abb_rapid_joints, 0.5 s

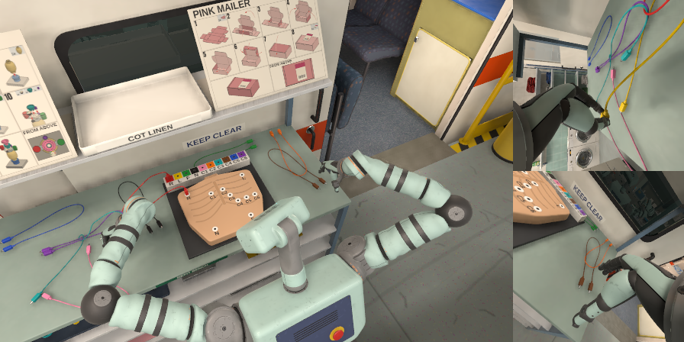R joints 77 137 -26 133 -85 72 -159, 439 -315 141, 0 0 -100, 100 0 0, 81, tips 13 -10 103, 18 89 104, 3 90 105. L joints 148 90 -116 105 126 -142 126, 537 455 95, -40 37 -84, -63 -77 -3, 1, tips 13 -30 104, 14 -49 105, 5 -37 53. Torso joints 56. Base. Camera -134 243 1096, 58 -27 -76, -44 -90 -2
T_ROB_R: MoveAbsJ [77.3,136.9,-25.6,133.3,-85.3,71.7,-159.1], vmax, fine, tool0;
T_ROB_R: g_MoveTo 80.6;
T_ROB_R: Set_thumb [12.6,-10.3,103.3];
T_ROB_R: Set_index [17.8,89.0,104.3];
T_ROB_R: Set_middle [3.4,89.6,105.3];
T_ROB_L: MoveAbsJ [147.5,90.2,-116.1,104.7,125.8,-142.3,126.4], vmax, fine, tool0;
T_ROB_L: g_MoveTo 0.8;
T_ROB_L: Set_thumb [12.6,-29.7,103.9];
T_ROB_L: Set_index [14.1,-49.0,105.4];
T_ROB_L: Set_middle [5.4,-37.0,53.3];
Set_torso [56.3];
Set_base [0.0,0.0,0.0];

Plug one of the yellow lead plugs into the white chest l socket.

T_ROB_R: MoveAbsJ [77.2,136.8,-25.5,133.3,-85.4,71.7,-159.1], vmax, fine, tool0;
T_ROB_L: MoveAbsJ [151.4,81.7,-106.1,103.9,125.1,-129.7,131.6], vmax, fine, tool0;
T_ROB_L: g_MoveTo 0.0;
T_ROB_L: Set_thumb [16.2,-50.6,94.9];
T_ROB_L: Set_index [17.4,-27.8,95.4];
T_ROB_L: Set_middle [5.4,-37.0,53.2];
Set_base [-0.2,0.0,0.0];
